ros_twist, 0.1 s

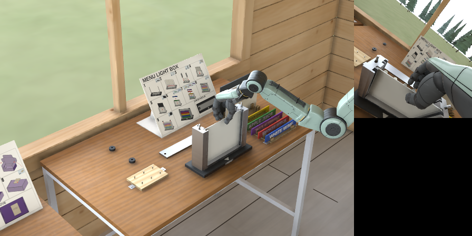R 529 -477 214, 5 -7 -100, 27 -96 8, 23, tips 20 35 149, 31 77 150, 8 77 150, -14 49 79. Base. Camera 1550 1085 1344, -39 -76 -52, -89 46 -1

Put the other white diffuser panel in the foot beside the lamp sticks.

twist: {linear: {x: -0.009, y: 0.005, z: 0.020}, angular: {x: 0.00, y: 0.00, z: 0.00}}
gripper: {position: 0.023}
thumb: {thumb_x: 0.000, thumb_y: 0.000, thumb_z: 0.000}
index: {index_x: 0.000, index_y: 0.000, index_z: 0.000}
middle: {middle_x: 0.000, middle_y: 0.000, middle_z: 0.000}
ring: {ring_x: 0.000, ring_y: 0.000, ring_z: 0.000}
cmd_vel: {linear: {x: 0.000, y: 0.000}, angular: {z: 0.00}}
